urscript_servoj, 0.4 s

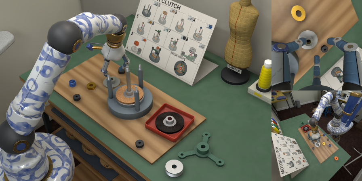R joints 15 34 32 91 -1 52 -4, 565 146 879, 5 30 -95, 96 26 13, 60, tips 0 -38 147, 33 19 146, -33 19 147. Torso joints 427. Base. Camera -227 -881 1872, 50 56 -66, 71 -70 -5
servoj([0.2565, 0.5995, 0.5650, 1.5884, -0.0242, 0.9159, -0.0623])
rq_move(148)
set_thumb([0.000, -0.038, 0.147])
set_index([0.033, 0.019, 0.146])
set_middle([-0.033, 0.019, 0.147])
set_torso([0.427])
set_base([0.000, 0.000, 0.0000])

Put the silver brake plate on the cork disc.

servoj([0.2535, 0.6010, 0.5604, 1.5992, -0.0308, 0.8977, -0.0627])
rq_move(149)
set_middle([-0.033, 0.019, 0.146])
set_base([0.000, 0.000, -0.0001])
